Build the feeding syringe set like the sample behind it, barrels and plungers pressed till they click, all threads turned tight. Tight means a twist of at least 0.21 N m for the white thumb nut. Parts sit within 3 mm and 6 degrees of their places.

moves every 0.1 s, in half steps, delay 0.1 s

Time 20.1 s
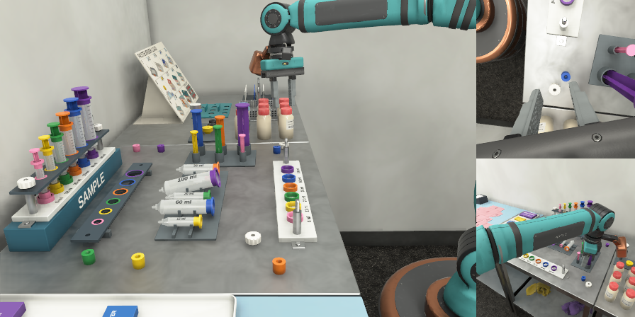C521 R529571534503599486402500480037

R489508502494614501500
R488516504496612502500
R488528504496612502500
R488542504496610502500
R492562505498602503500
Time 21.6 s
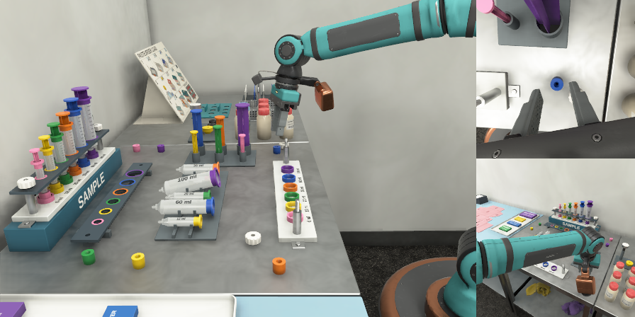C521 R524591537480598495480500598037

R503532499502498501500
R503542499
R503540499
R503536499
R501530498
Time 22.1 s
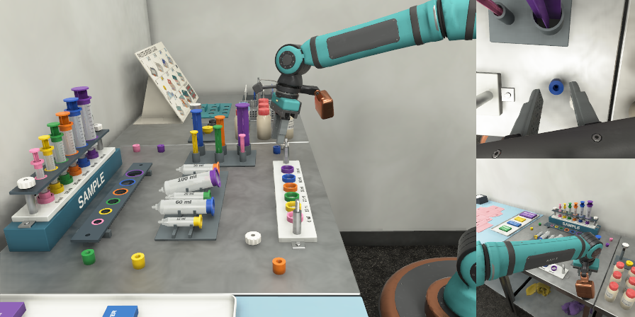C521 R524598536479598496479500598037

R501520498
hold
hold
R503496499
hold
R503496499500500500463
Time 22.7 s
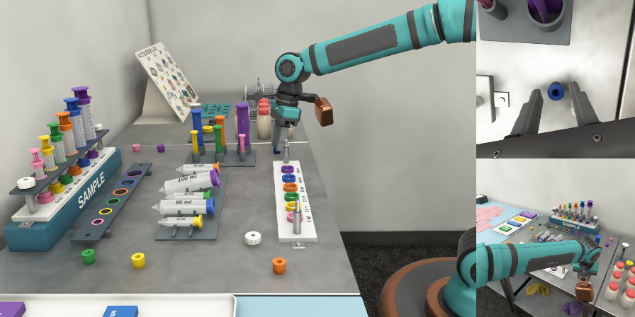C521 R524603536479598496479500598037

hold
hold
hold
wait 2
R501474498
R502450494
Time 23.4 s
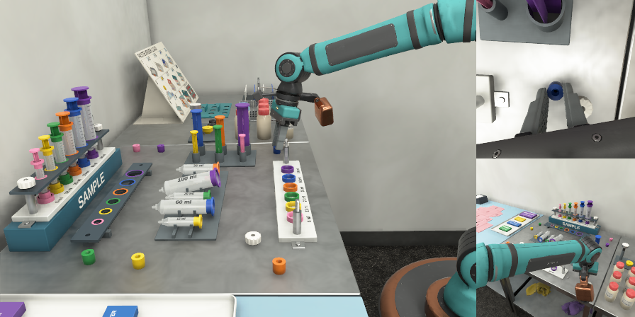C521 R524603536480598496479500598021

R503420476
R505406451
R505400421
R507408396
R506432376
